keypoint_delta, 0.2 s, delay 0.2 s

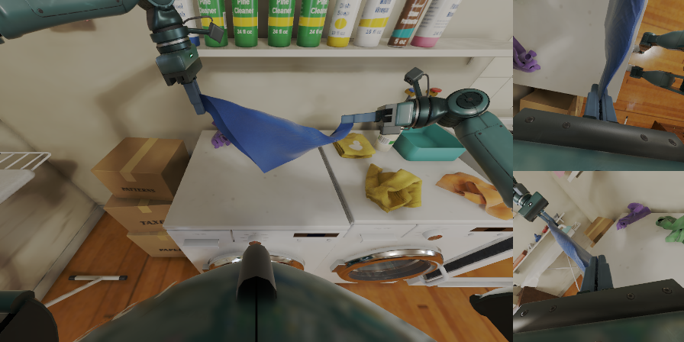R 237 222 416, -89 30 35, 45 42 79, 2. L -138 187 406, 16 99 -1, 0 -1 -100, 2. Base. Head 0 45. Camera 1356, 0 71 71, 100 0 0

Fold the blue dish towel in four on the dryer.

R500500500503501503499498496 L500500500500500504500500495 B500500500
